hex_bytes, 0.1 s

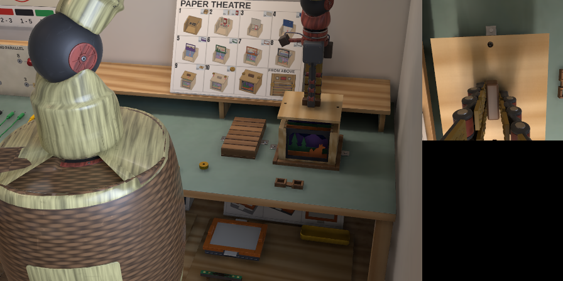R 241 738 1398, 0 100 0, -25 0 -97, 15. Base. Camera 1708, -3 52 85, 100 5 0

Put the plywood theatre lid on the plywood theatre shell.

8027FF820800800800FFF800800800
